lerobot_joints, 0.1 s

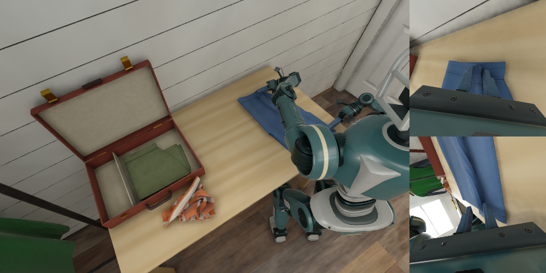R joints 30 42 -49 99 109 -76 7, 341 -73 38, -37 79 -48, 21 -44 -87, 24. L joints 80 1 -119 38 -122 84 -117, 648 225 40, 29 73 -62, 35 -68 -64, 24. Torso joints 382. Base. Camera -269 529 1006, 54 5 -84, -5 -99 -9
{"right_j1.pos": 30.1, "right_j2.pos": 41.6, "right_j3.pos": -49.0, "right_j4.pos": 98.6, "right_j5.pos": 109.2, "right_j6.pos": -75.9, "right_j7.pos": 7.2, "right_grip.pos": 22, "left_j1.pos": 79.9, "left_j2.pos": 0.9, "left_j3.pos": -119.0, "left_j4.pos": 37.6, "left_j5.pos": -122.3, "left_j6.pos": 84.2, "left_j7.pos": -116.6, "left_grip.pos": 22, "t1.pos": 381.9, "forward.pos": 0.0, "left.pos": 0.0, "turn_left.pos": 0.0}

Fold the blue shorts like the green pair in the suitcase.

{"right_j1.pos": 30.7, "right_j2.pos": 41.9, "right_j3.pos": -49.0, "right_j4.pos": 98.9, "right_j5.pos": 109.1, "right_j6.pos": -76.4, "right_j7.pos": 8.0, "right_grip.pos": 27, "left_j1.pos": 80.0, "left_j2.pos": 0.4, "left_j3.pos": -119.0, "left_j4.pos": 37.0, "left_j5.pos": -122.2, "left_j6.pos": 84.3, "left_j7.pos": -117.3, "left_grip.pos": 27, "t1.pos": 381.9, "forward.pos": 0.0, "left.pos": 0.1, "turn_left.pos": 0.0}
